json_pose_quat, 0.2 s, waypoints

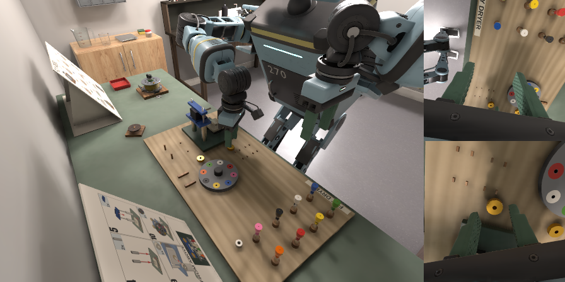R 441 73 58, 1 -1 -100, 87 50 1, 40. L 399 314 226, 0 0 -100, 100 0 0, 54. Base. Camera 800 510 522, -42 -65 -64, -83 56 -3
{"right": {"position": [0.441, 0.073, 0.058], "rotation": [0.006, 0.502, 0.865, 0.001], "gripper": 0.040}, "left": {"position": [0.399, 0.314, 0.226], "rotation": [0.001, -0.707, -0.708, -0.001], "gripper": 0.054}, "base": [0.000, 0.000, 0.000]}

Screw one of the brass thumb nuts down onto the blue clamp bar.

{"right": {"position": [0.441, 0.073, 0.043], "rotation": [0.005, 0.504, 0.864, 0.000]}, "left": {"position": [0.398, 0.314, 0.226], "rotation": [0.001, -0.703, -0.711, -0.003]}}
